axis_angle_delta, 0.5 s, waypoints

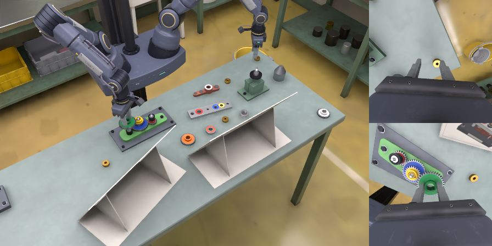R 387 -235 960, 0 0 -100, 60 -80 0, 31. L 303 546 916, -1 -1 -100, -82 57 0, 48. Base. Camera 1388 -551 2091, -56 34 -75, 54 84 -3

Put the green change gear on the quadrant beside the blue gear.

right position: 0.0 0.0 0.1; gripper: 0.0
left position: -0.5 3.5 -1.6; rotation: 0.15 -0.10 0.98 3.0
base: 0.0 0.0 0.0
